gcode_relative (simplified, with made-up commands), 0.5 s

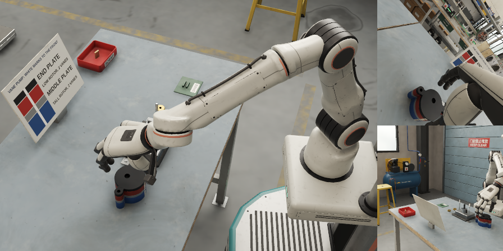R 656 212 100, -5 -20 -98, 96 -27 1, 104, tips 22 4 177, 33 129 178, 9 129 178, -14 57 94, -30 56 85. Base. Camera 479 975 1097, 2 -69 -72, -100 -7 4

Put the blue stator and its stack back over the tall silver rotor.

G91 G1 X0.4 Y-0.1 Z-49.5 A0.0 B0.0 C0.0 S104.3
